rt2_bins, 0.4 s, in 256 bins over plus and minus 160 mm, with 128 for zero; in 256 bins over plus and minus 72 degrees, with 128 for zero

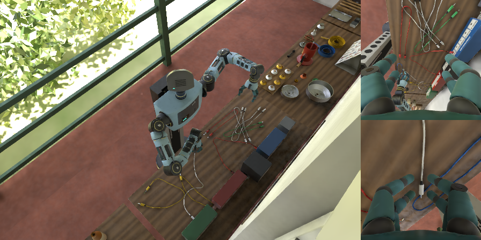R 218 -42 848, 3 -3 -100, -76 -65 0, 23, tips 18 -20 131, 19 20 131, -19 20 131, -19 -20 131. L 298 410 1136, 4 -26 -96, 99 17 0, 88, tips 19 52 131, 19 -52 131, -19 -52 131, -19 52 131. Base. Camera 775 -660 2594, -40 35 -85, 71 70 -5

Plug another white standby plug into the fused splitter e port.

0 128 128 113 128 127 127 233 128 134 126 128 120 126 128 121 126 128 135 126 128 128 128 128 128 128 54 128 128 128 128 128 128 128 128 128 128 128 128 128 128 128
